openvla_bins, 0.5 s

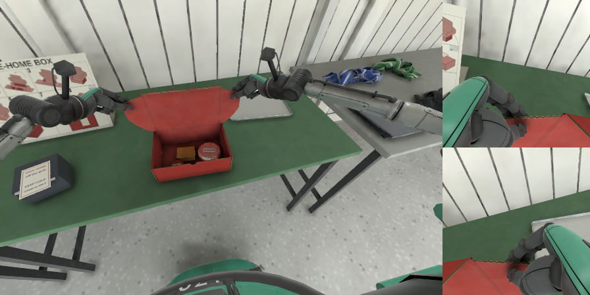R 44 -181 597, -77 33 55, 13 -76 64, 0, tips 15 43 123, 24 54 125, 6 59 124, -10 40 60, -21 40 54. L -297 -133 550, 64 11 76, 53 66 -54, 0, tips 15 -39 124, 24 -50 125, 6 -55 125, -10 -40 60, -21 -39 55. Base. Head -11 46. Camera 559, 2 -64 -77

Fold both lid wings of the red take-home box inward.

127 140 119 127 157 163 1 128 128 128 128 128 128 128 128 128 128 129 126 128 128 126 136 141 120 128 99 94 0 128 128 128 128 128 128 128 128 128 128 127 126 127 127 126 128 128 128 128 128
